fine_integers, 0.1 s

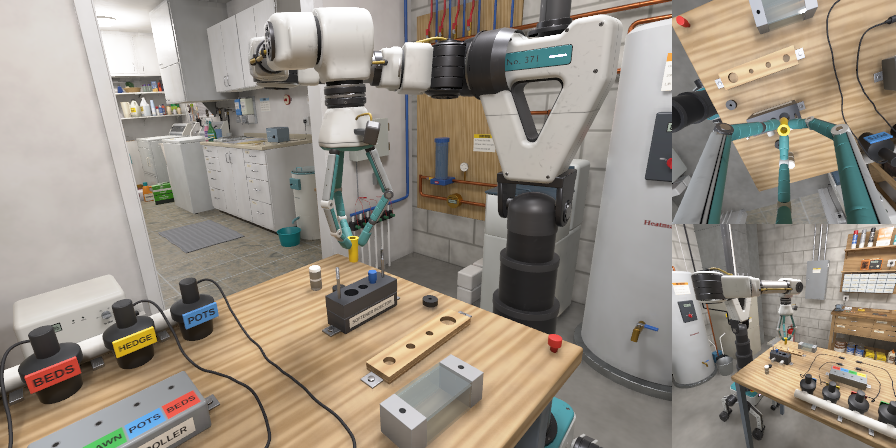R 453 -122 157, 1 0 -100, 60 -80 1, 14, tips 0 -13 199, 11 7 199, -12 7 199. Base. Camera 858 274 365, -65 -70 -30, -71 70 -7
45335,-12196,15690,29734,10012,89,1393,0,-1302,19930,1132,677,19924,-1191,712,19890,0,0,0

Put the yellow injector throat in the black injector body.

42276,-13407,12552,29479,10862,-37,0,0,-662,19717,391,192,19658,-525,241,19629,-12,-7,-1
